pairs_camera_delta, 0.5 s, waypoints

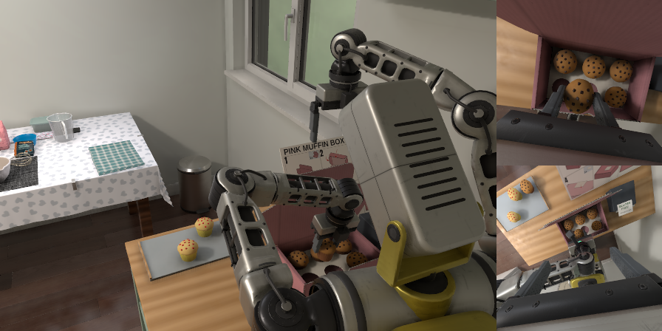R 213 -74 936, 0 88 48, 97 -11 21, 110. L 211 217 1070, -11 72 69, 94 -16 31, 51. Base. Camera 1711, 0 -88 -48

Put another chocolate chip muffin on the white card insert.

R: position x=+0 y=+0 z=+0 | L: position x=+37 y=-2 z=+3 rotation rx=+0.1 ry=-0.3 rz=-0.4 grip=-2 | base forward=+0 left=+0 turn_left=+0.0
